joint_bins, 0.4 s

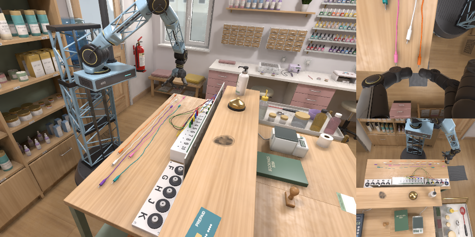R joints -28 48 40 113 -47 41 -96, 362 502 71, -3 -4 -100, -97 -24 4, 14, tips 0 -20 158, 30 124 158, 0 17 160, -30 124 157. Torso joints 591. Camera 1167 -727 682, -46 72 -52, 83 56 4

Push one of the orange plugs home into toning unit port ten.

126 130 125 133 124 120 134 22 128 128 128 128 128 128 128 128 128 128 128 128 128
